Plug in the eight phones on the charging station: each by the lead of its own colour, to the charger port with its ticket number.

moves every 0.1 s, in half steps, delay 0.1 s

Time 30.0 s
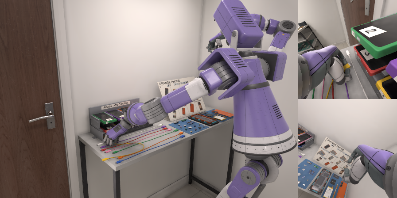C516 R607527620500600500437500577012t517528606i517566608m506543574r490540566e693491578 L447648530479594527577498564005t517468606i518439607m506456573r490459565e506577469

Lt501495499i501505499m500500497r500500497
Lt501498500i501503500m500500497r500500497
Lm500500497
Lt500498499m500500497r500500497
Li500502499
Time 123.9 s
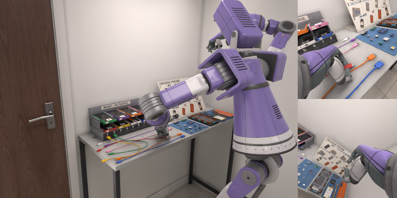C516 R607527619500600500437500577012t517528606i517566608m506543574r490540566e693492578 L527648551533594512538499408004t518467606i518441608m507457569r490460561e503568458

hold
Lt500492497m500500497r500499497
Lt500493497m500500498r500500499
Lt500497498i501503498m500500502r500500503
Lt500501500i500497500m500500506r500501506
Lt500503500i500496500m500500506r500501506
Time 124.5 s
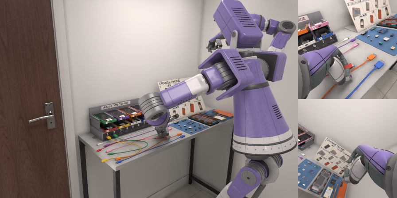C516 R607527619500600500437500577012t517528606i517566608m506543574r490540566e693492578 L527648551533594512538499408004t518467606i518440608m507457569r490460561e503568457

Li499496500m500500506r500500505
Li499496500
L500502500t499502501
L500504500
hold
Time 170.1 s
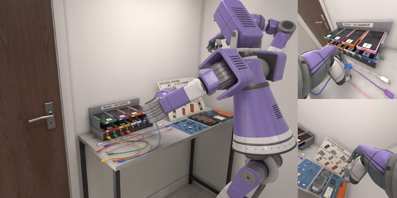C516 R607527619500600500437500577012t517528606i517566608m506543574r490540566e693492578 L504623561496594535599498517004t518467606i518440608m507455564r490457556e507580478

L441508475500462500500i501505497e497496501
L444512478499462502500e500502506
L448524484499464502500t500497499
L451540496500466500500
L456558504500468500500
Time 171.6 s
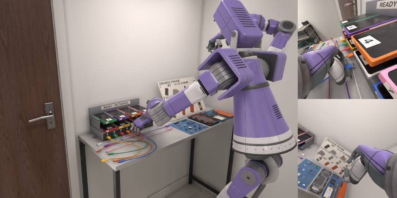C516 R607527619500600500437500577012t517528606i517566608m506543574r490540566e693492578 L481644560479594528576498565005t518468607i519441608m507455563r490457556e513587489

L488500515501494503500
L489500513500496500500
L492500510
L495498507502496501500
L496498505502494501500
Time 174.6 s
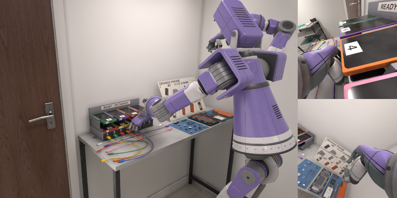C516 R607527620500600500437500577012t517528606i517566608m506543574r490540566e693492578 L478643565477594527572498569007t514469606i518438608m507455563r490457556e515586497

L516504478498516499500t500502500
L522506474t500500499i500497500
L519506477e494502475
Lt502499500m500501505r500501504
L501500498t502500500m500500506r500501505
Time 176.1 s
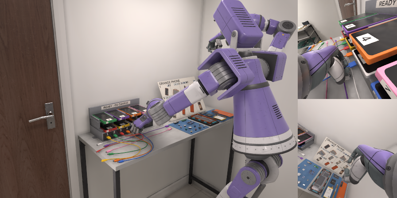C516 R607527619500600500437500577012t517528606i517566608m506543574r490540566e693492578 L481645561479594527577499564000t517464606i518443608m507457574r490460566e514587490

L495500509500490500500t501500500i500501500m499500500r500500501
L492500510502488501500t501496499i501504499m500500499r500500499
L489498513502486501500t502492496i502508496m500500497r500500497
L488498517500484500500t502490496i502510495r500500497
L486496521502486501500t503492497i501508496m500500497r500500497
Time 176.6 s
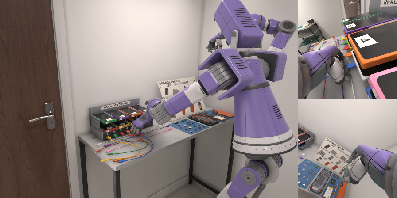C516 R607527619500600500437500577012t517528606i517566608m506543574r490540566e693492578 L480645561476594525569499572000t516461604i520446606m506457572r490460563e516588496

L488498521500490500500t502496499i500506498m500500497r500500497
L488496523502492501500t502499500i499504499m500500497
Lt503500501i500503500m500500497r500499497
Lt503501502i500503500m500500497
Lt504502502i501503500m500499498
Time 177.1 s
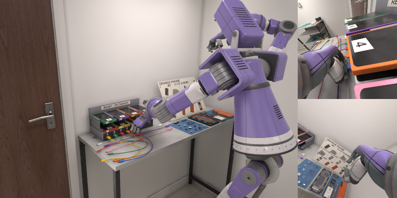C516 R607526619500600500437500577012t517528606i517566608m506543574r490540566e693492578 L479645562473594523563499578000t513459604i519445607m507457567r490459559e517588499

Li500503500m500499500r500499500
L494500517501506498500t504503502i500502500m500500501r500500501
L499500510501514498500t505507504i500497500m500500502r500501504
L502500505500518500500t504511503i499492500m500502505r500501506
L506500500500518500500t504512503i499491500m500500507r500501506
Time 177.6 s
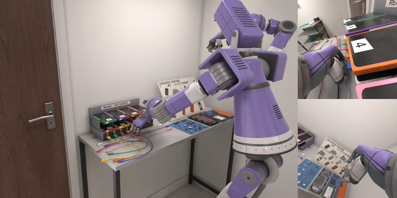C516 R607527619500600500437500577012t517528606i517566608m506543574r490540566e693492578 L479645562475594525567498574000t514461604i518442608m507456567r490459561e516588495

L506500500498514499500t504513504i499493500
Lt502506501
L501500498t501501499
Lt500499499
hold
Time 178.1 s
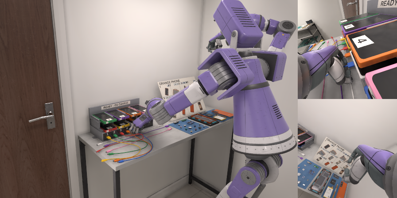C516 R607527620500600500437500577012t517528606i517566608m506543574r490540566e693492578 L480645562477594526573499568013t518473607i517433608m507456574r490460566e515588493

L503488497500502500500
L509470493500504500500e486486485
L517460487500510500500
L529466485501522498500
L537478485501532498500
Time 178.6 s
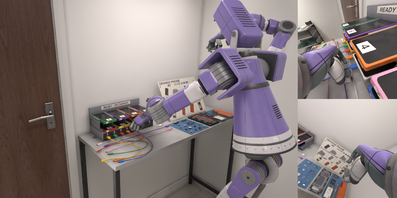C516 R607527620500600500437500577012t517528606i517566608m506543574r490540566e693492578 L484638560480594528579498562013t518473607i517433608m507456574r490460566e512585487

L537482492500536500500
L536486500500536500500
L536490506500536500500
L535492514500536500500e489486482
L534492518500536500500
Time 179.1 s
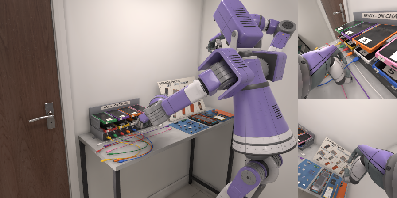C516 R607527619500600500437500577012t517528606i517566608m506543574r490540566e693492578 L494634560490594533595499532013t518473607i517433608m507456574r490460566e509583479

L533494522500536500500
L533496526500536500500
L533496528501536498500
L533498528501534498500
L534498529500536500500
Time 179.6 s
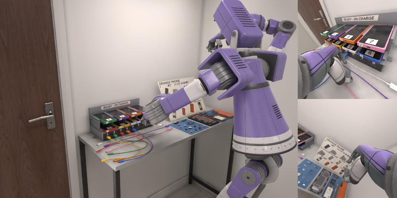C516 R607527620500600500437500577012t517528606i517566608m506543574r490540566e693492578 L503633566501594535600498502013t518472607i517433608m507456574r490460566e508581478

L536496531500536500500
L534496531500536500500e494490506
L534498531500536500500e493488508
L532498530501534498500
L534498531501534498500
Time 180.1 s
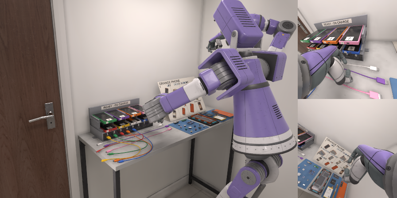C516 R607527620500600500437500577012t517528606i517566608m506543574r490540566e693492578 L513632574512594532595499469013t518472607i517433608m507456574r490460566e507579480

L534500531500536500500
L532502530502536501500
L532508530500536500500
L530516529500536500500
L524524529501534498500e500496519
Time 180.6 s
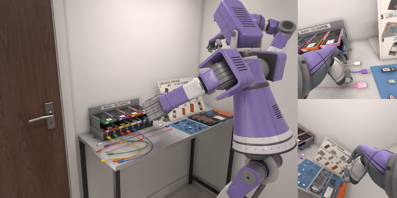C516 R607527619500600500437500577012t517528606i517566608m506543574r490540566e693492578 L523634582522594526579498439013t518472607i517433608m507456574r490460566e507579484

L518536527501530498500e502498520
L513540524500526500500
L507532515502518501500
L504520508502510501500
L501510503
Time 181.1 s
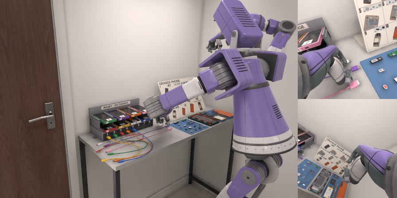C516 R607527620500600500437500577012t517528606i517566608m506543574r490540566e693492578 L527642588528594521563499422013t518472607i517433608m507456574r490460566e508579488

hold
hold
L514506509498502499500
L528512518
L531516521500502500500
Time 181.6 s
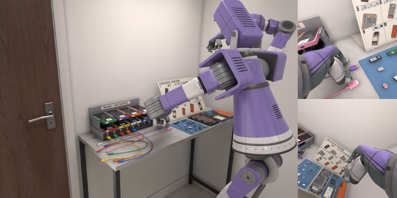C516 R607527619500600500437500577012t517528606i517566608m506543574r490540566e693492578 L529644589528594520561498421013t518472607i517433608m507456574r490460566e509581491

L526518517500502500500
L505514504500502500500
L489510490
L485508488
L494506494
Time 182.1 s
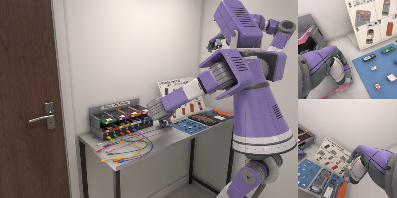C516 R607527619500600500437500577012t517528606i517566608m506543574r490540566e693492578 L531647591529594519560498420013t518472607i517433608m507456574r490460566e511583492

L497506497i500501500
Lt499500499
Lt498500499
hold
Lt498497500i500503500
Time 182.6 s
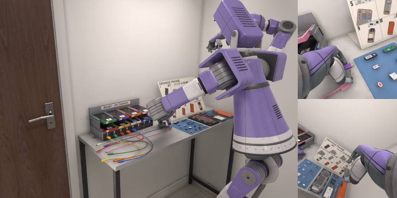C516 R607527619500600500437500577012t517528606i517566608m506543574r490540566e693492578 L531648591529594519560498420012t518472606i517434608m507456574r490460566e511583491

Lt499495500i501505500
hold
L496506499t499496500i500505500
Li500505500
Lt498497500i500505500
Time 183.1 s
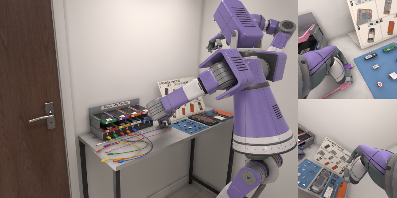C516 R607527619500600500437500577012t517528606i517566608m506543574r490540566e693492578 L531648590529594519560498420006t519469607i518440608m507456574r490460566e511583491

Lt498500499i500501499
Lt500497497i501503497m500500498r500500498
Lt500493496i501506496m500500497r500500497
Lm500500497r500500497
Lt499493497i501508496m500500497r500500497
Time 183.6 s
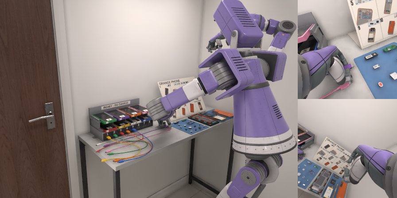C516 R607527619500600500437500577012t517528606i517566608m506543574r490540566e693492578 L531648590529594519560498420004t519468606i518441608m507456571r490460563e511583491

Lm500500497r500500497
Lm500500497r500500497
Lm500500497r500499497
hold
L500500500m500500497r500499497
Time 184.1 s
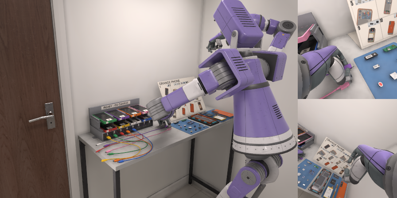C516 R607527619500600500437500577012t517528606i517566608m506543574r490540566e693492578 L531648590529594519560498420004t519468606i518441608m507456567r490459559e511583491

hold
hold
Lm500499498r500499499
Lt499495498i501508497
Lt500498499i501503499m500500499
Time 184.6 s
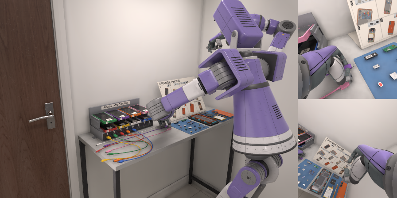C516 R607527619500600500437500577012t517528606i517566608m506543574r490540566e693492578 L531648590528594519560498420004t519467606i518441608m507455563r490458556e511583491

L498502499t500501500i500499500m500501501r500501501
hold
Lt500502500i500498500
Lt500503501i500497500
L500502500t500503500
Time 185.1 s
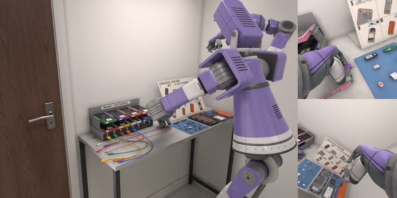C516 R607527620500600500437500577012t517528606i517566608m506543574r490540566e693492578 L530648590529594519560498420006t519469606i518439608m507456564r490459557e511583491

Li499498500
hold
L500504500t499501500
Lt499501500
hold
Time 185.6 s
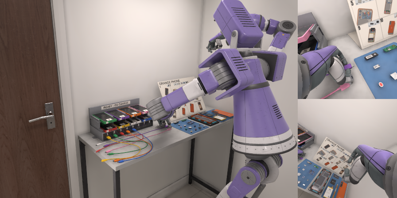C516 R607527619500600500437500577012t517528606i517566608m506543574r490540566e693492578 L530648591529594519560498420009t520471606i518437608m507456564r490459557e511583491

hold
hold
Lt497497501i500504500m499500510r500501509
Lt498496501
Lt498496500i501505500
Lt499496500i501505500
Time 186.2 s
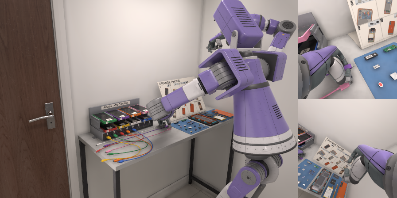C516 R607527619500600500437500577012t517528606i517566608m506543574r490540566e693492578 L531648591529594519560498420006t519469607i518440608m506457573r490460565e511583491

Lt498499499i500501499
Lt499497498i500503498m500500499r500500499
Lt500493496i501506496m500500497r500500497
hold
Lt499492497i501508497m500500497r500500497
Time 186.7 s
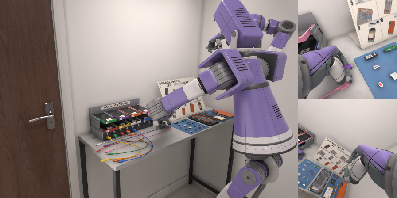C516 R607527619500600500437500577012t517528606i517566608m506543574r490540566e693492578 L531648591529594519560498420004t519468606i518441607m506456571r490460563e511583491

Li501508496m500500497r500500497
Lm500500497
Lm500500497r500500497
hold
Lm500500497r500499497
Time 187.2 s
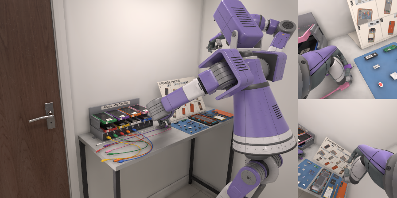C516 R607527619500600500437500577012t517528606i517566608m506543574r490540566e693492578 L531648591528594519560498420004t519468607i518441608m506456567r490460559e511583491

hold
L499496497500498500500t500492496i502509496m500500497r500499498
L498476493500494500500t500491496m500499498r500499499
L501458485501486498500t500493496r500499499
L500450475501474498500t500495498i501506497m500499499r500499499
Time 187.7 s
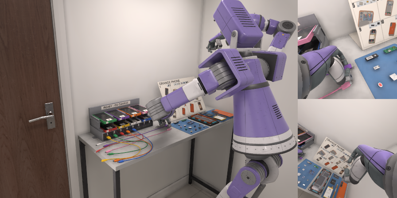C516 R607527620500600500437500577012t517528606i517566608m506543574r490540566e693492578 L530643589528594521564498423004t519468607i519441608m506455563r490458557e510582489

L498454468500466500500t499496498i500505497
L499456466500462500500t500495498i501506497
L499458466500462500500t500494497i501507496e497498490
L495460465500462500500i501508496
L492464468497464501500t500493496i501509495
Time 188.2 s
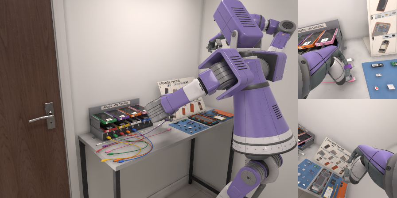C516 R607527620500600500437500577012t517528606i517566608m506543574r490540566e693492578 L529631580519594530586498450005t518467607i518441608m506455563r490457556e509582484

L488470468498464499500t501492496
L481474470500462500500
L476482473500462500500
L469486474498462499500
L462494476498462499500e501500504
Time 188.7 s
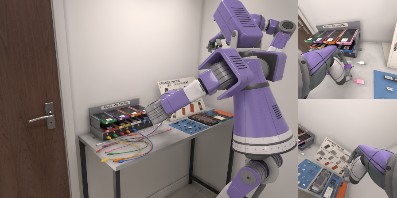C516 R607527619500600500437500577012t517528606i517566608m506543574r490540566e693492578 L522624571507594534599497486004t519468607i518441608m506455563r490457556e510584484

L457500479499464502500t500494497i502507496r500499500e501498503
L452502479499462502500t499497498i501505497e502502501
L450504479500462500500e503504503
L450506480500464500500m500500501r500501501
L447506482500462500500t500497499
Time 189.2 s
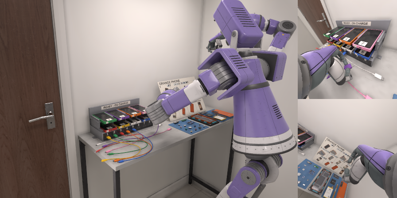C516 R607527620500600500437500577012t517528606i517566608m506543574r490540566e693492578 L509625566496594535598498518005t519467606i518441608m506455563r490457556e510584484

L451510483498462499500
L452518486497462501500
L454532493499464502500
L457544502500466500500
L464558511500468500500e519514536
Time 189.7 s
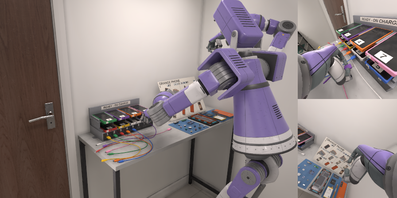C516 R607527619500600500437500577012t517528606i517566608m506543574r490540566e693492578 L495634564484594530585497553005t519468607i518441608m506455564r490458557e513587488

L471560515500474500500t500496498i501506497
L478548516499480502500t500495498
L486534510501488503500t500494497i502508496r500499499
L494516504502494501500t500493497m500500499
Lt500495498i501506497
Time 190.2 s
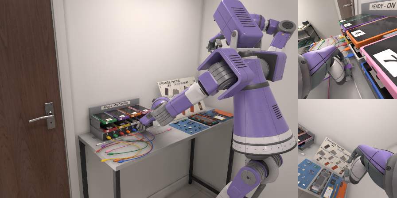C516 R607527620500600500437500577012t517528606i517566608m506543574r490540566e693492578 L490643567480594528577498564005t519468607i519441608m506455563r490457556e518590495

L500500500500500500500t500497498i500505497
hold
Lm500500501r500501501
hold
hold
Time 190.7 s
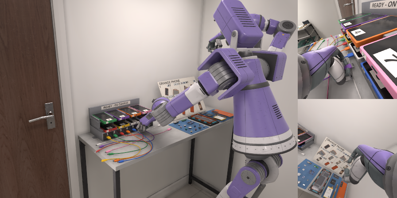C516 R607527620500600500437500577012t517528606i517566608m506543574r490540566e693492578 L491643567480594528577498564005t519468607i518441608m506455563r490458557e518590496

hold
hold
hold
hold
hold
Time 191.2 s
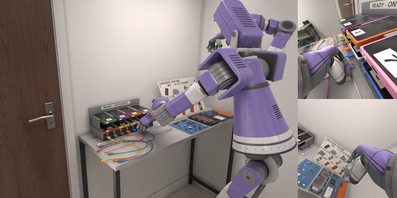C516 R607527620500600500437500577012t517528606i517566608m506543574r490540566e693492578 L490643567480594528577498564005t519468607i518441608m506455564r490458557e518590495

hold
L494500504500504500500
L490500509500506500500
L490500511500506500500
L490500509500506500500
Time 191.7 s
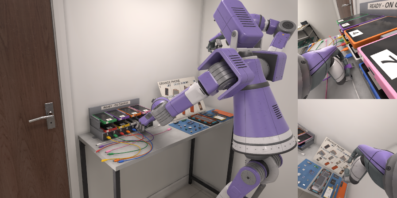C516 R607527619500600500437500577012t517528606i517566608m506543574r490540566e693492578 L489643569481594529579498561005t519468607i518441608m506455564r490458557e518590496

L493500508
L493500508
L495500507502498501500
L495500507502494501500
L496500505500496500500t499496498i501506496
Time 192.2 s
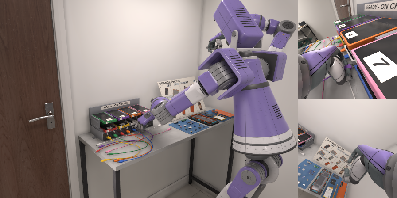C516 R607527619500600500437500577012t517528606i517566608m506543574r490540566e693492578 L488643570480594529579498562005t519468607i518441608m506455564r490458557e518589498

Lt500495498i502507496r500499499
Lt500494498i502508496m500500499
Lt501493497i502509495
Lt500492497i501510495
hold
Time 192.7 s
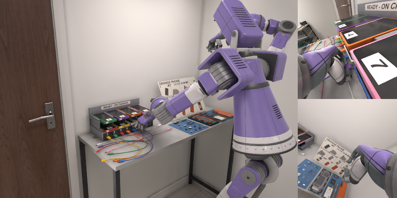C516 R607527619500600500437500577012t517528606i517566608m506543574r490540566e693492578 L487643571480594529578498562005t518468607i518441608m506455563r490457556e518589498

hold
Lt501492496
Lt502487493i503514491m500500501r500500501
L497500503500498500500t503480488i505519486
Lt503479488i505520486
L496498505500496500500r500500499
L494498506500494500500m500500499
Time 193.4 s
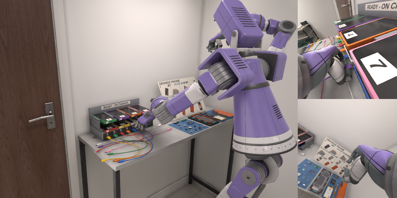C516 R607527619500600500437500577012t517528606i517566608m506543574r490540566e693492578 L487643571480594528578498563005t519468607i518441608m506455564r490457557e519589499

L492500510502492501500
L492498512502494501500
L490498511500494500500
L488500511500494500500
L488500511
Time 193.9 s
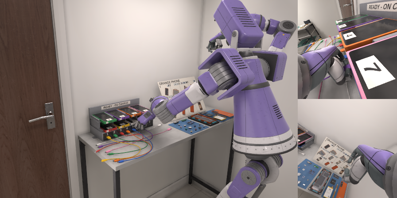C516 R607527619500600500437500577012t517528606i517566608m506543574r490540566e693492578 L487643572478594527574498567005t518468607i518441608m506455563r490457556e520589502

L487498513502496501500
hold
hold
hold
hold
